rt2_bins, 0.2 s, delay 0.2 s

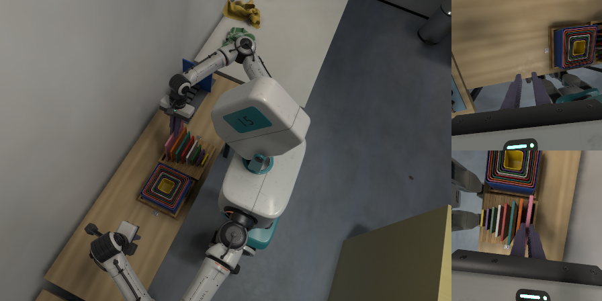R 435 -98 1033, 0 27 -96, 100 -3 0, 7. L 345 365 1088, 0 -21 -98, 0 -98 21, 24. Base. Camera 94 427 2172, 9 -43 -90, -91 -39 10

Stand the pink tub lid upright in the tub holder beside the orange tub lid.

0 128 128 128 128 128 128 255 128 128 128 128 128 128 206 128 128 128
